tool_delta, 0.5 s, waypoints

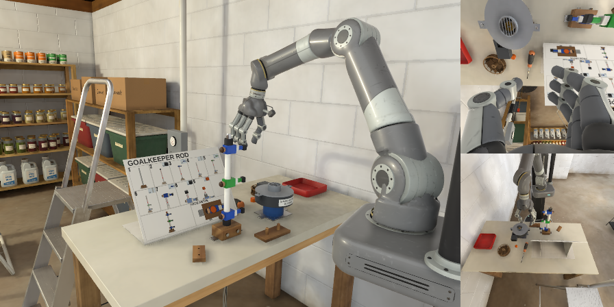R 74 229 1295, -16 98 15, -77 -3 -64, 53, tips 0 -42 176, 30 35 178, 0 35 178, -30 35 178. Base. Camera 546, 1 22 98, 100 -2 0

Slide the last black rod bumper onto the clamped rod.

R453420647504514510495t500505499i500500500m500499500r500499500 B500500500
